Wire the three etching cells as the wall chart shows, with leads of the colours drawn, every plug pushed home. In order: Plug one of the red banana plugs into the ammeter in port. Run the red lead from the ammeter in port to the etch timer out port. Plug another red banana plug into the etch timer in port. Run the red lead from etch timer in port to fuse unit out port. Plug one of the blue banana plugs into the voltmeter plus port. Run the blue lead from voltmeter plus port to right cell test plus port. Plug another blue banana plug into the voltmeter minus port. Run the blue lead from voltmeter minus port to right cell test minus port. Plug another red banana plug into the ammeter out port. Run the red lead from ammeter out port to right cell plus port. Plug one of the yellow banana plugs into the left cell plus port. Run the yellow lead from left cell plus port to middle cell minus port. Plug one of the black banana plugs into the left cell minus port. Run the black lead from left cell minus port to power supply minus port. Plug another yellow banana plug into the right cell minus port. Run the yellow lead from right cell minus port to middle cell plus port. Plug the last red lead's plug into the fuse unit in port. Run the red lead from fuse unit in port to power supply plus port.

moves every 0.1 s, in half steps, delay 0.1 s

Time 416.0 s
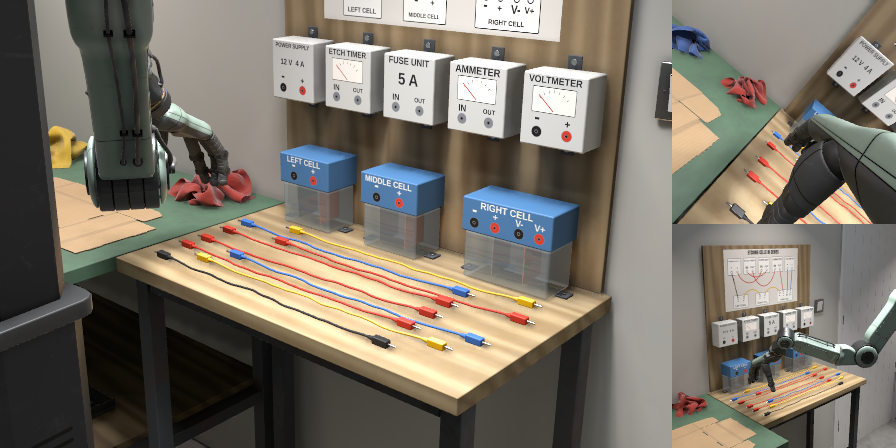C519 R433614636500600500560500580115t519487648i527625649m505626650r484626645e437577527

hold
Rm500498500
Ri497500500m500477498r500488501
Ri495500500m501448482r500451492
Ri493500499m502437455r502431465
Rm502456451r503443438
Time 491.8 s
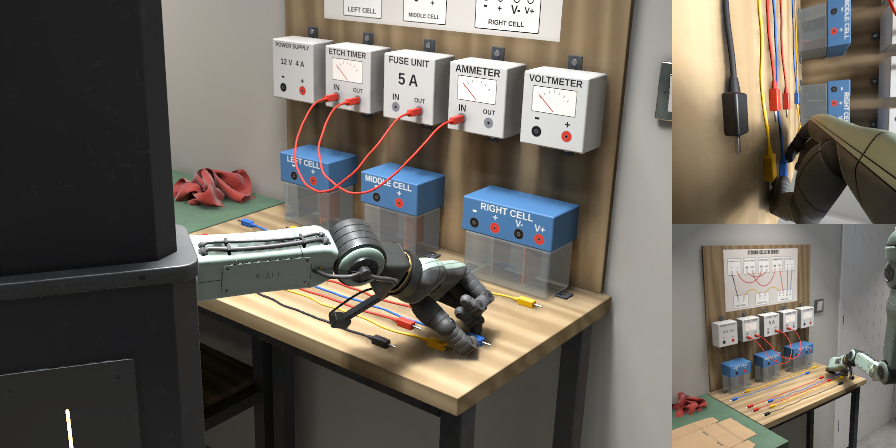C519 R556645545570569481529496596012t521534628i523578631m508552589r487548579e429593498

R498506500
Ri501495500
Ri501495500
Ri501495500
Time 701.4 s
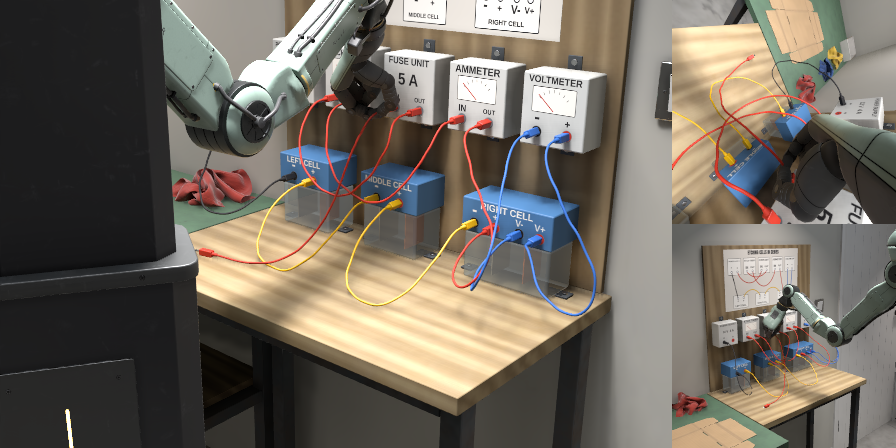C519 R523582635558580518430537561000t524547627i526560628m508554577r486551568e468564552

Rt498489503i497516504r500498508
Rt498490503i498513503m500499504r500500505
R507502509i499505502m500500502
Rt494492505i500499500
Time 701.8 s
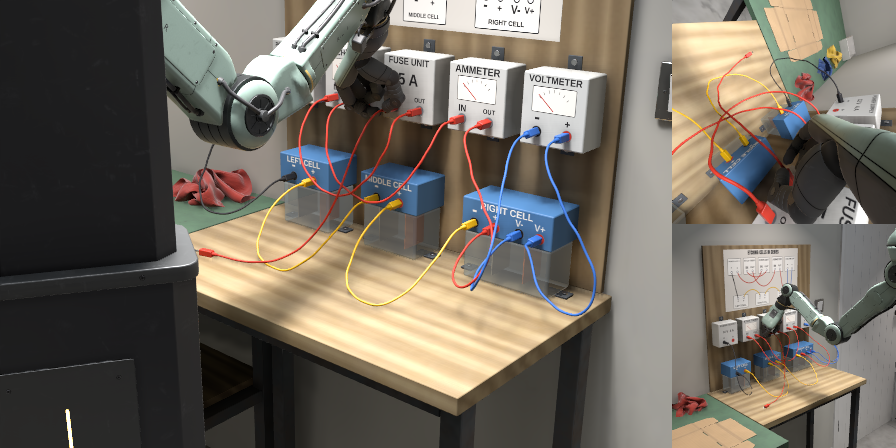C519 R525581638558579518430537561004t527541625i523576630m508552588r487548579e469563553

Rt493493504
Rt492493504
R510504503t491493504
R501504492t491492504
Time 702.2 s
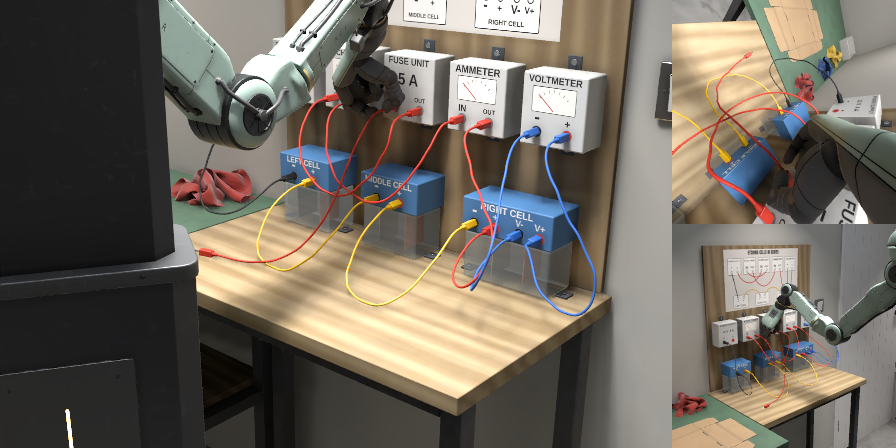C519 R524581638558579518430537561006t526539627i524576631m508552589r486548580e468563554

R495504485t491492504
R495504489t496497502
Rt503504499
R494498497t505505498
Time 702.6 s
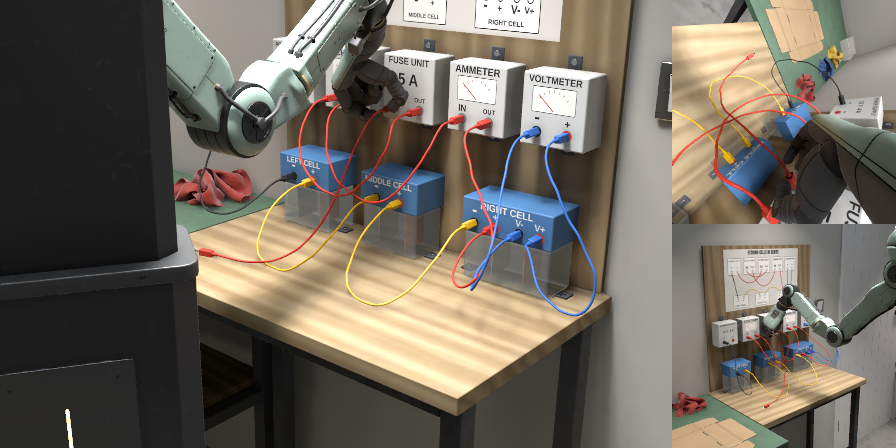C519 R524582636558579518430537561013t517532631i524576631m508552589r486548580e467565552

R494500495t504504498
hold
R500500498
R498500498
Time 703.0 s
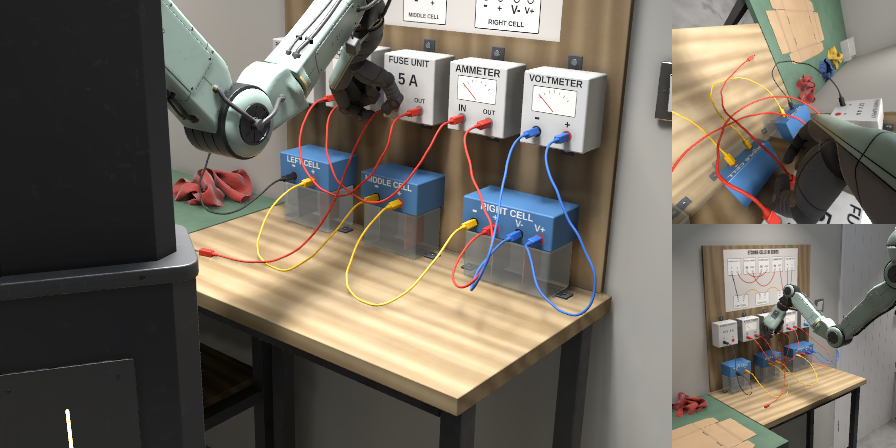C519 R523582635558579518430537561008t522537629i524576631m508552589r486548580e467565551

hold
hold
hold
hold
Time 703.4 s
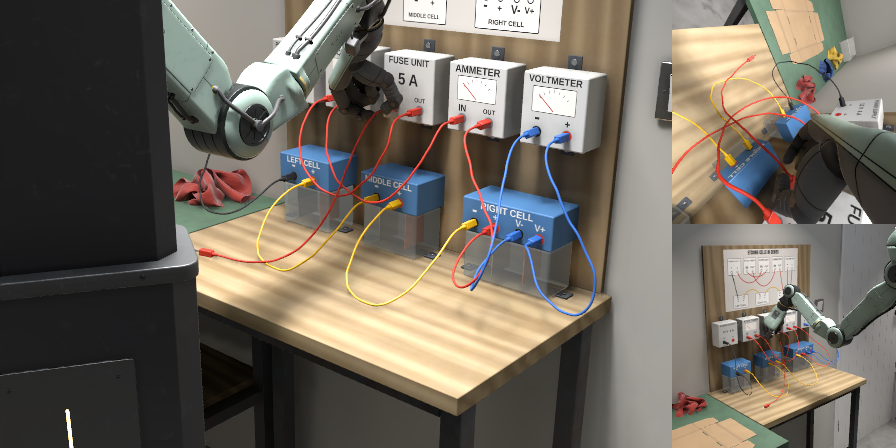C519 R522582635558579518430537561007t522537629i524576631m508552589r486548580e467565551

Rt500499500i500501500
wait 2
R498498498
R494496495
R485492488500502500500
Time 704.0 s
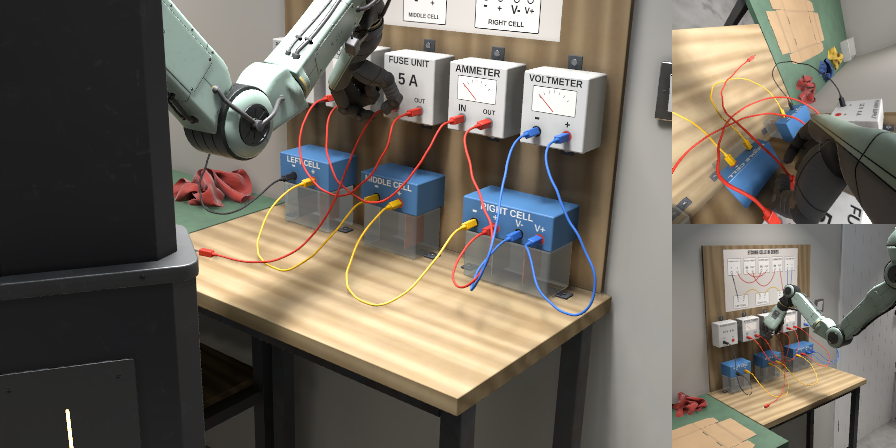C519 R522582635558579518430537561009t522537629i524576631m508552589r486548580e467565551

R472488477502508504500
R456492459503520510500
R443504444502530518500
R441522442504540524500
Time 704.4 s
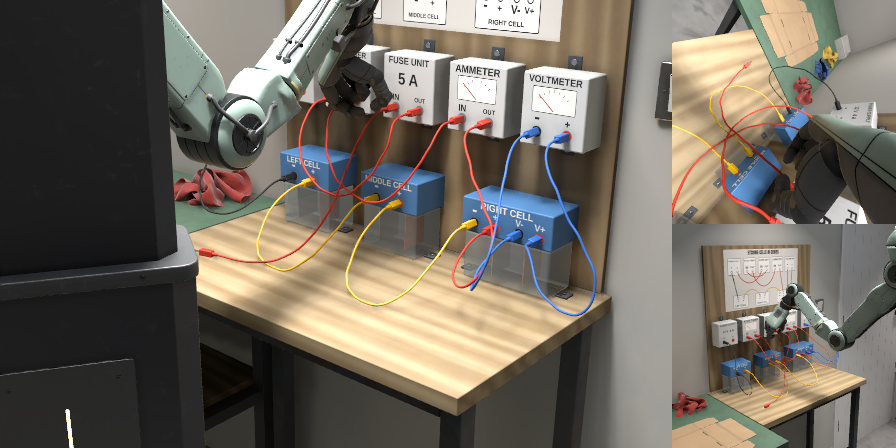C519 R516580629556581515433534566009t522536629i524576631m508552589r486548580e464569548

R442538452503546528500
R443550468503546530500
R443554484505546531500
R440558498505546533500
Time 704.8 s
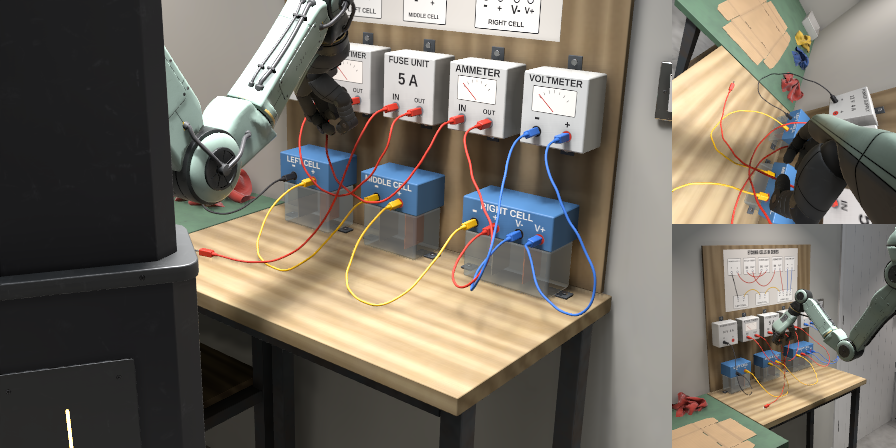C519 R503588618541591502453520586009t522536629i524576631m508552589r486548580e455578538

R439560506507544533500
R441560508507544533500
R441560508509544533500
R441562508511544531500
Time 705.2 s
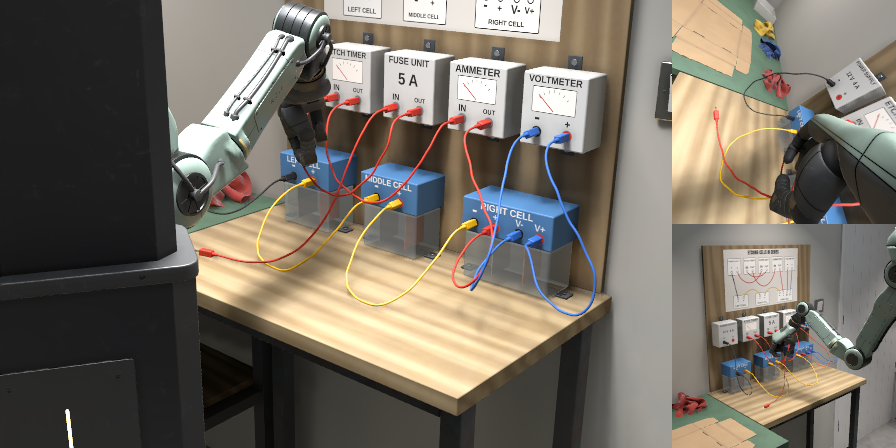C519 R488601618516599495482508598009t522536629i524576631m508552589r486548580e447584530

R439566510511544531500
R437572512511544533500
R434576516513542533500
R436578520513540533500
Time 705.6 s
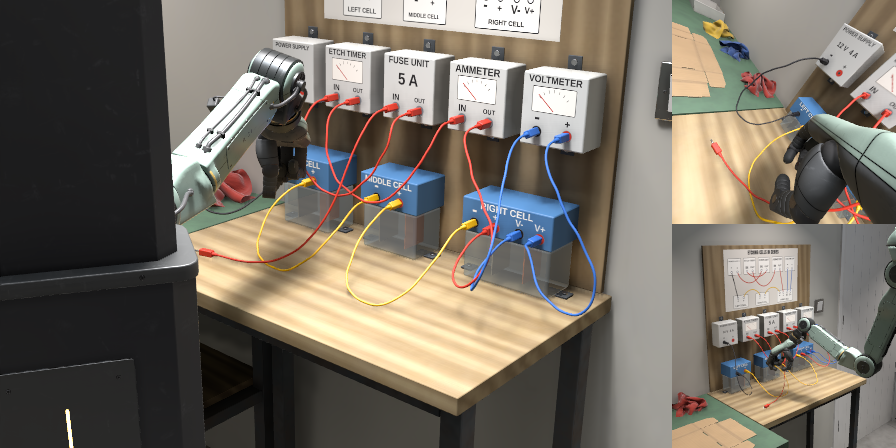C519 R475614621494600500511500599009t522536629i524577631m508552589r486548580e438589520

R438576522511536529500
R444566521510528523500
R452554515506518517500
R463540510505510511500
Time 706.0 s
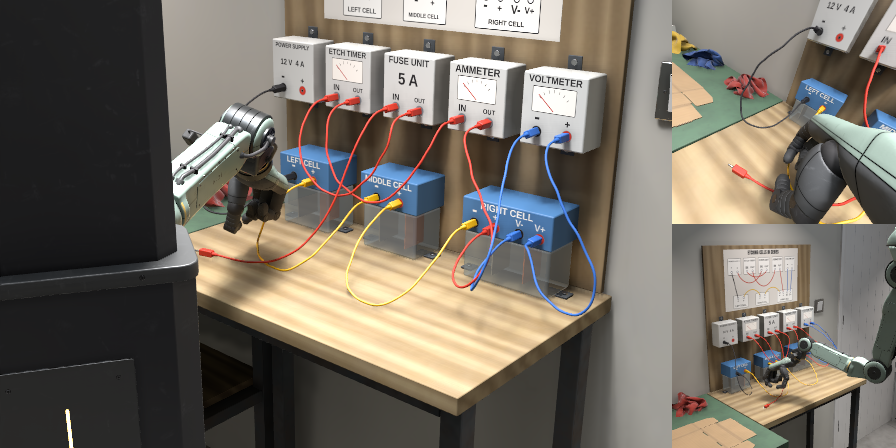C519 R459632626471595514541499591009t522536629i524577631m508552589r486548580e431591512

R473528507504506504500
R488514503
hold
hold
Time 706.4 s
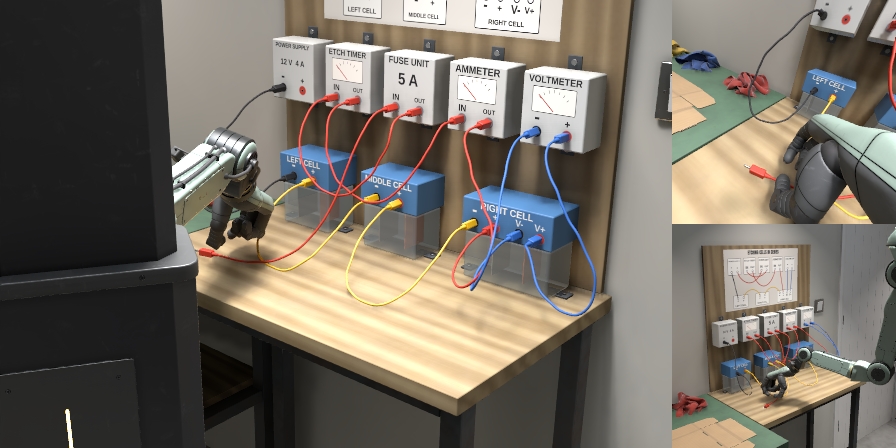C519 R453639628467593518546500589009t522536629i524577631m508552589r486548580e429592509

hold
R479508510
R460518520500502502500
R458528520
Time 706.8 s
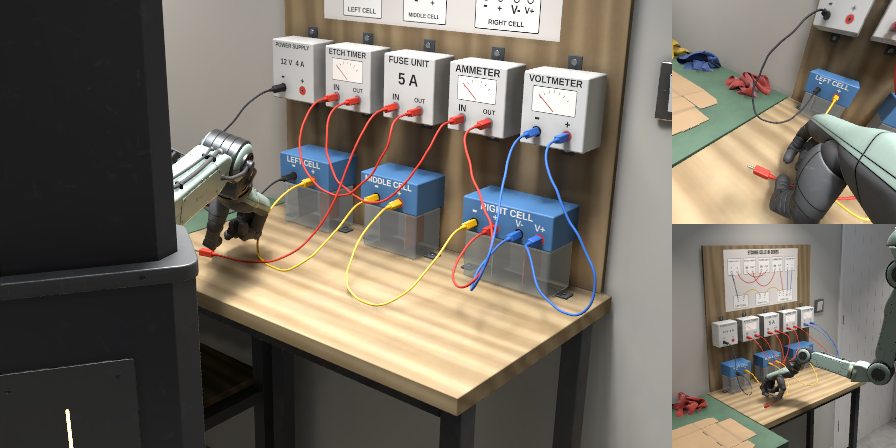C519 R450640629467593518546499589009t522536629i524577631m508552589r486548580e429592509

R464534517
R479532510
R494526503
R502514500
